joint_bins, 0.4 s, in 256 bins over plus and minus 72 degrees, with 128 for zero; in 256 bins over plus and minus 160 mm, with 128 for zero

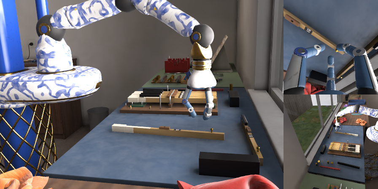R joints -1 69 -29 59 31 59 -29, 653 -134 847, 0 -1 -100, 100 1 0, 34, tips 0 -25 146, 21 13 146, -21 12 147. Torso joints 585. Base. Camera 684 -1070 1137, -23 94 -23, 97 23 -5

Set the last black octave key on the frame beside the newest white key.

130 131 129 125 128 127 125 60 128 128 128 128 128 128 128 128 128 128 128 128 128
